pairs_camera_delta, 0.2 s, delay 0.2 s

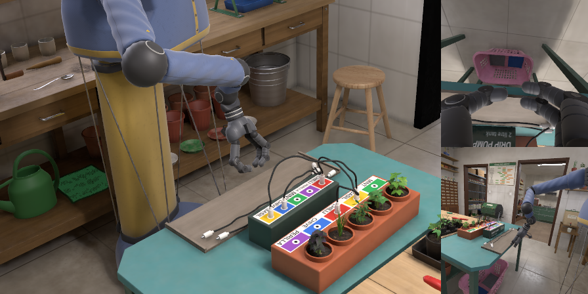R 112 70 2134, 35 92 16, 72 -38 58, 22, tips 0 -23 159, 15 22 160, -15 22 160. Base. Camera 1878, -7 -88 -47

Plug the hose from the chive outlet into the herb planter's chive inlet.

position x=+55 y=-50 z=-18 rotation rx=+9.0 ry=+6.5 rz=+7.2 grip=+1 thumb thumb_x=+0 thumb_y=+0 thumb_z=+0 index index_x=+0 index_y=+0 index_z=+0 middle middle_x=+0 middle_y=+0 middle_z=+0 | base forward=+0 left=+0 turn_left=+0.0
